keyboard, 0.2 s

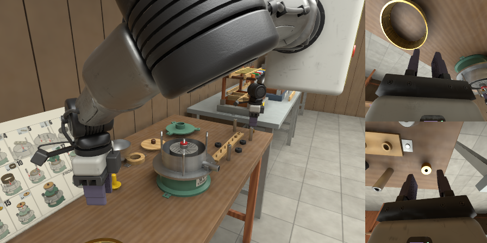R 385 441 1228, 0 100 0, 27 0 96, 46. L -173 316 428, 0 100 0, 1 0 100, 30. Base. Camera 505, 0 34 94, 100 -1 0

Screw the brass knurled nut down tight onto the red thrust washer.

R> f2 w1
